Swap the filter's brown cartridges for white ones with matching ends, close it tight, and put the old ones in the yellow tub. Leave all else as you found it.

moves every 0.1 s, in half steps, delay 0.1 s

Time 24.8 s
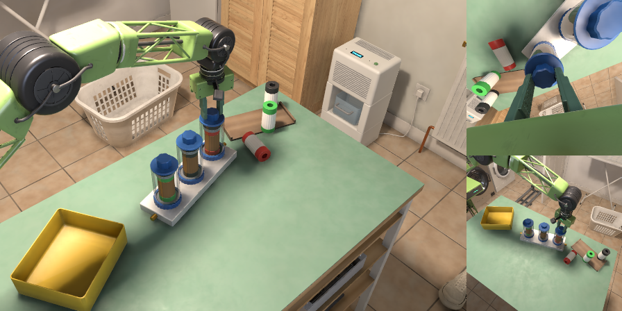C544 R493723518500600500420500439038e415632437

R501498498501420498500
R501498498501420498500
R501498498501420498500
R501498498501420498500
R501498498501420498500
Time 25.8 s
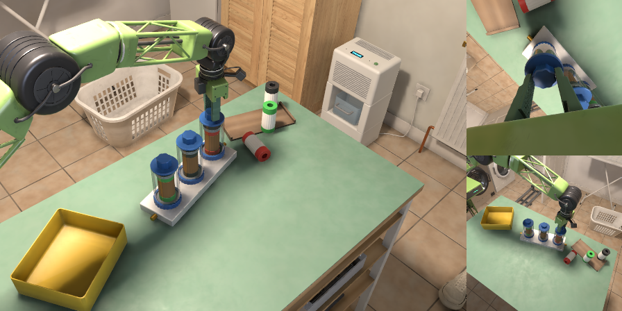C544 R493723517500600500555500416043e415631437

R501500498500498500500
R500502500500504500500
R500500500500532500500
R500500500500562500500
R500500500500576500500
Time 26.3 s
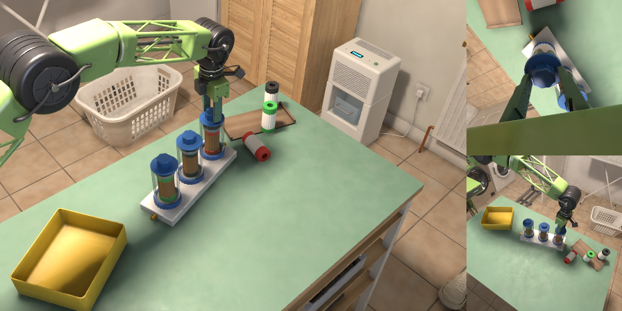C544 R493722517500600500543500410048e415631437

R500500500500580500500
R500500500500580500500
R500500500500580500500
R500500500500580500500
R500500500500580500500
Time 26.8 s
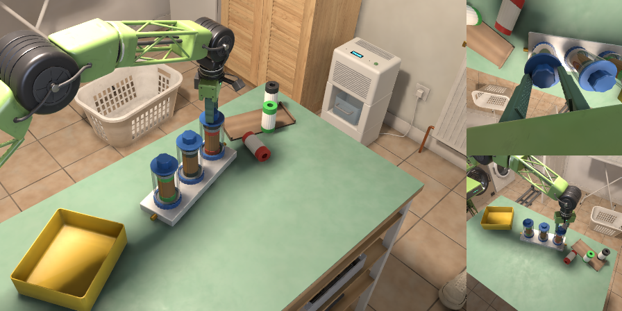C544 R493722517500600500468500405048e415631437

R500500500500580500500
R500500500500580500500
R500500500500580500500
R500500500500580500500
R500500500500580500500
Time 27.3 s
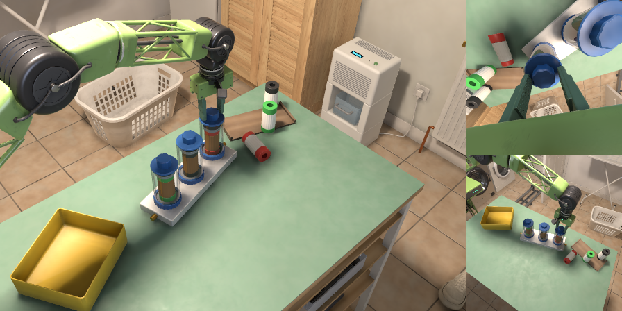C544 R493722517500600500411500455048e415631437

R500500500500580500500
R500500500500578500500
R500500500500578500500
R500500500500580500500
R500500500500580500500
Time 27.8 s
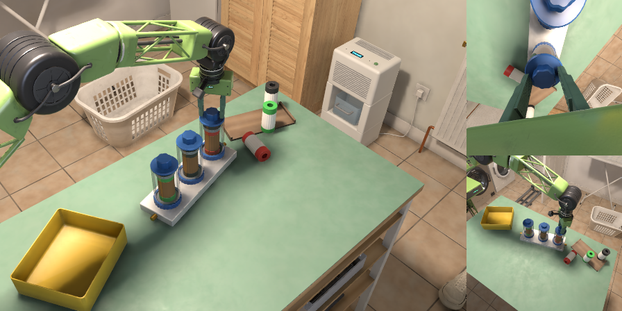C544 R493722517500600500404500529048e415631437

R500500500500580500500
R500500500501580498500
R500502500501580498500
R500500500502580501500
R500500500502580501500
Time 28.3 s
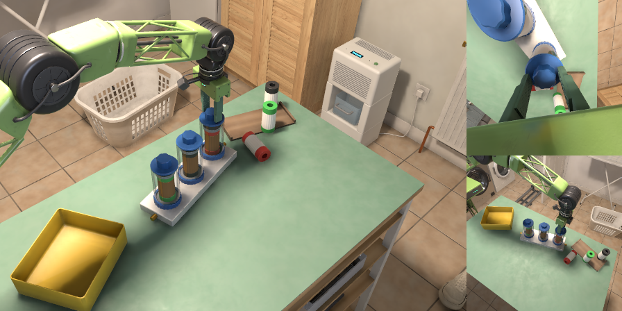C544 R493723517501600500452500588048e415631437

R500500500500580500500
R499498502500578500500
R500500500500578500500
R501500498500580500500
R500500500500580500500
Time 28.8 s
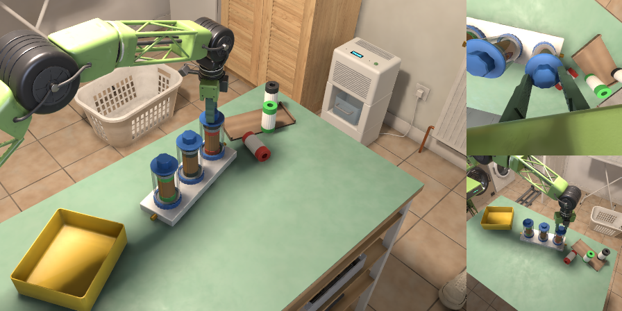C544 R493722517500600500527500596048e415631437

R500500500500580500500
R500500500500580500500
R500500500500580500500
R500500500500580500500
R500500500502580501500
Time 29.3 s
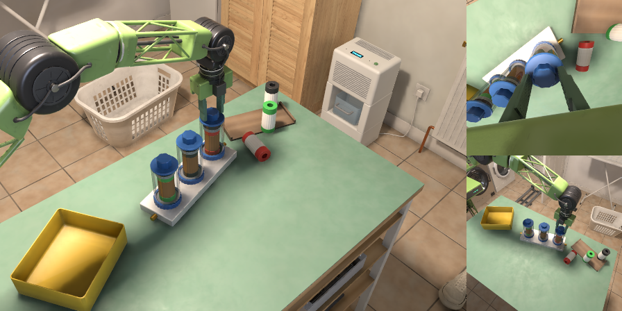C544 R493722517500600500587500550048e415631437

R500500500502580501500
R500500500500576500500
R499500502500552500500
R500500500500520500500
hold
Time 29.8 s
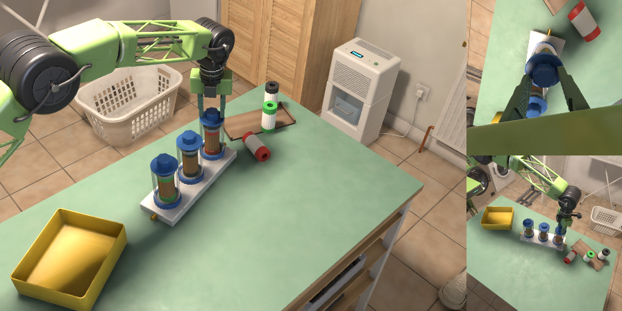C544 R493722517500600500600500490048e415631437

R500500500500500500481
hold
hold
hold
hold
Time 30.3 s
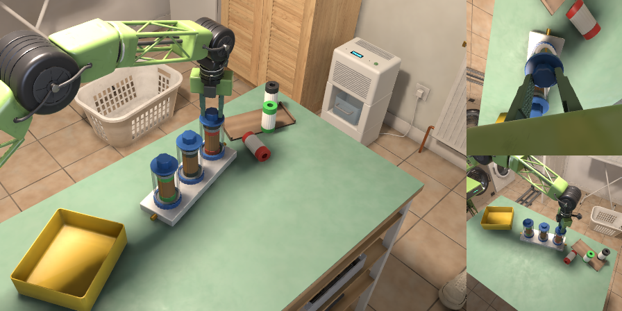C544 R493722517500600500600500490038e415631437

hold
R500498500500468500500
R500498500500436500500
R500496500500428500500
R500496500500428500500
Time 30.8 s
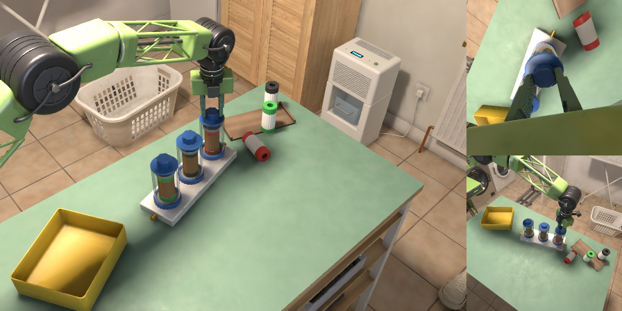C544 R493722517500600500596500528038e415631437

R500494500500428500500
R500494500500428500500
R498494499500424500500
R498494499500422500500
R498494499500422500500
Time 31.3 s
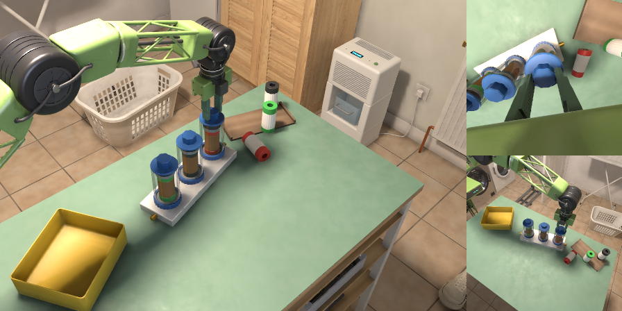C544 R493722517500600500554500584038e415631437

R498494499501420498500
R498494499501420498500
R498494499500420500500
R498494499500420500500
R498494499500420500500
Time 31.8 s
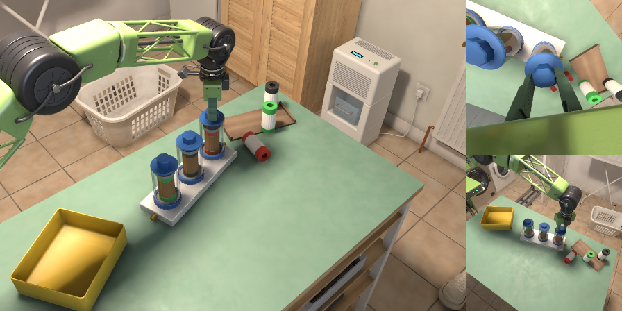C544 R493722518500600500472500596038e415632437

R498494499500420500500
R498494499500420500500
R498494499500420500500
R498494499500420500500
R499494497500422500500
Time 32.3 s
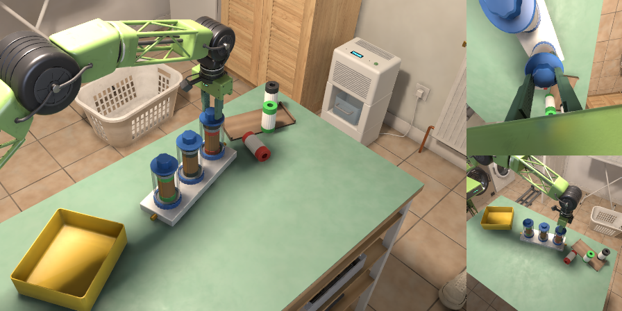C544 R493722518500600500417500556038e415632437

R499494497500422500500
R499494497500420500500
R499494497500420500500
R499494497500420500500
R499494497500420500500
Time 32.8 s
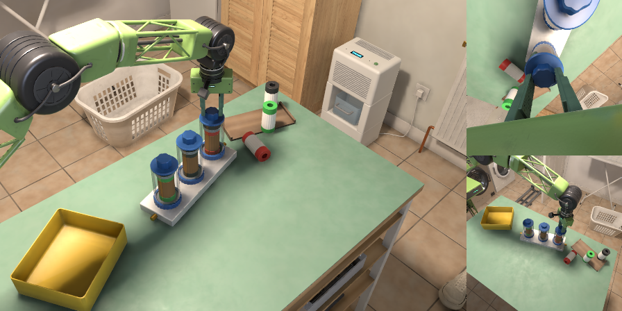C544 R493722518500600500402500483038e415631437

R499494497500420500500
R499494497500420500500
R499494497500420500500
R499494497500422500500
R501494498500422500500
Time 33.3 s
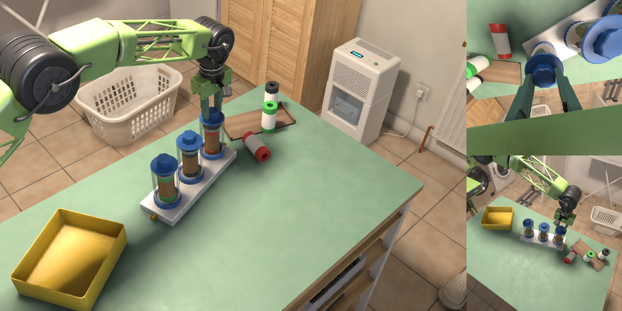C544 R493722518500600500441500419038e415631437

R501494498500420500500
R501494498500420500500
R501494498500420500500
R501494498500420500500
R501494498500420500500
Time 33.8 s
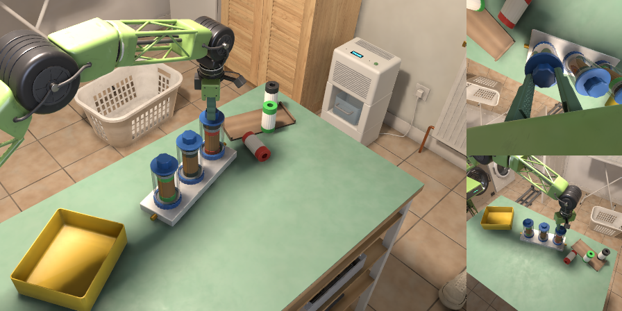C544 R493722517500600500515500401038e415631437

R501494498500420500500
R501494498500434500500
R500494500500466500500
R500500500500490500500
R500500500
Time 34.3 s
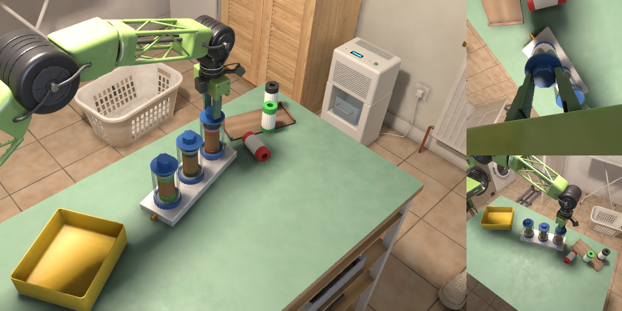C544 R493721517500600500558500418038e415631437

hold
R500482500
R500438500
R500398500
R500384500
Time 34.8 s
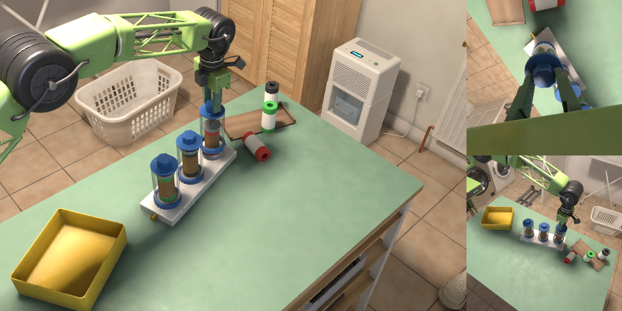C544 R493709517500600500557500418038e413628435

R500390500500498500500
R500392500
R491394499
R474404499
R451432498500496500500
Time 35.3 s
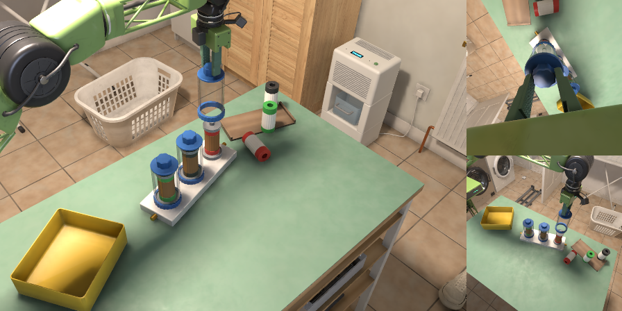C544 R490680517500600500558500419038e411623434

R433488496500494500500
R420536494500494500500
R414560496500494500500
R415564494500494500500
R420570494
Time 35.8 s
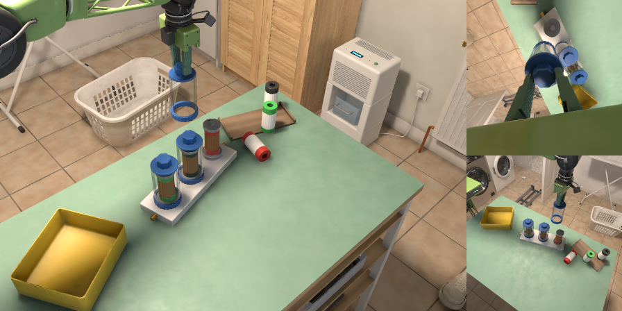C544 R469688516500600500563500422038e395605429

R424574495499498502500
R436584496499498502500
R452592497500496500500
R472600498
R488600499500498500500
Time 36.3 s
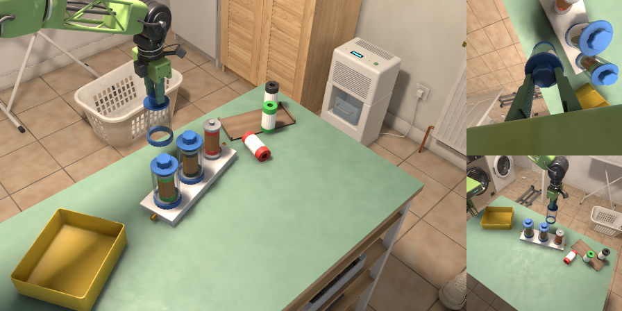C544 R454713515500600500565500424038e389603431

R496588499
R498568499
R500548500500498500500
R500534500
R500516500
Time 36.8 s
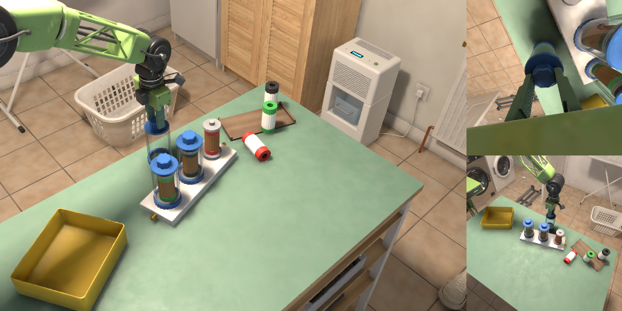C544 R453731515500600500566500425038e392610436

hold
hold
R500500500500500500514
hold
hold
hold
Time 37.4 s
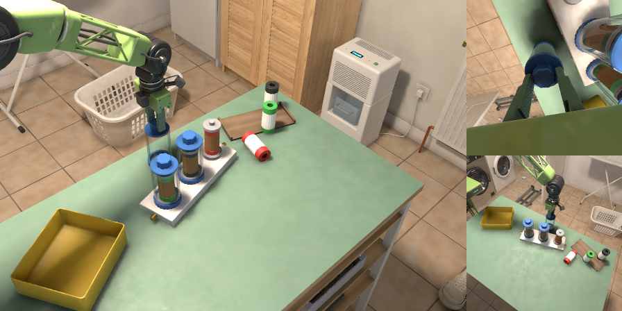C544 R453732515500600500566500425052e392610436

hold
hold
R503460499500502500500
R510424499500504500482
R542434502500506500500
R578472506500508500500
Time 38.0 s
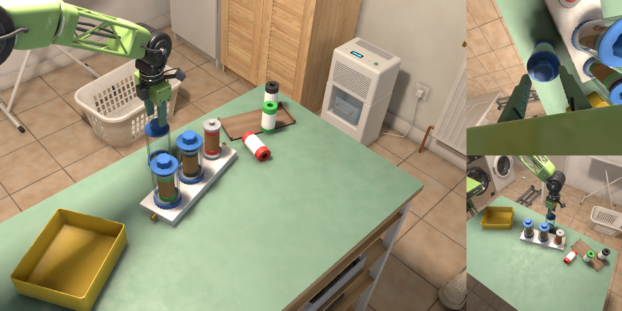C544 R455721515500600500564500424049e393607433

R597496507499508502500
R596496504500506500500
R597502507500506500500
R595508506500508500500
R586518504501506498500
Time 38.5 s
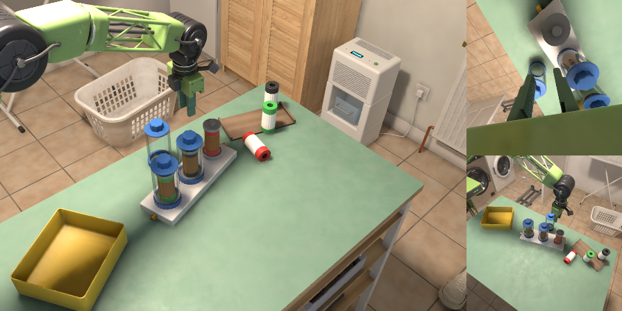C544 R481719517499600500559500419034e409623436

R570528503501504498500
R541520503
hold
hold
hold
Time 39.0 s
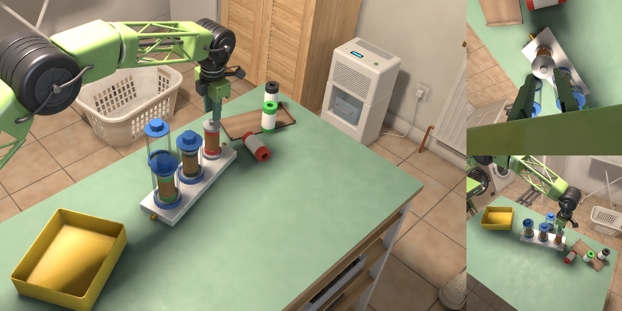C544 R493723517500600500557500418034e415631437

hold
R500500500
R500518500
R500548500500502500500
R499552502500502500466
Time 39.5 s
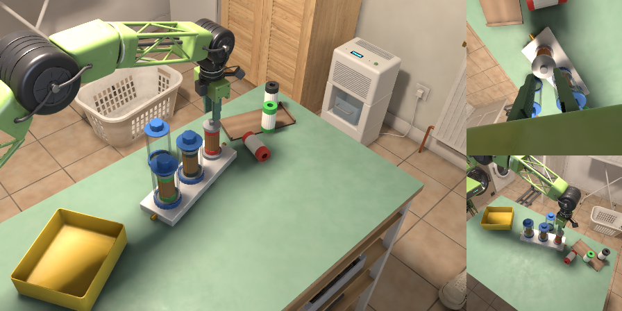C544 R493726517500600500557500418034e416633438

R499526502
hold
hold
hold
hold
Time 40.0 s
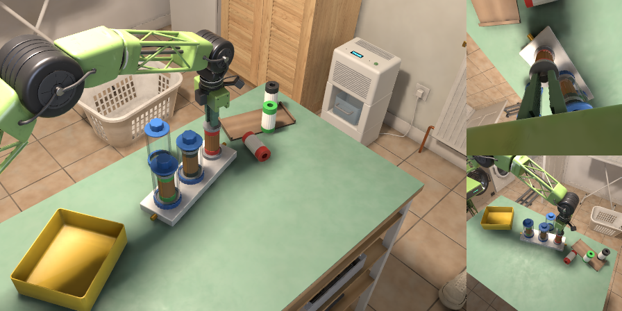C544 R493731517500600500556500417015e416634438

hold
hold
R502456497500502500500
R508422491500504500500
R529450464500506500500
R550510442499508502500
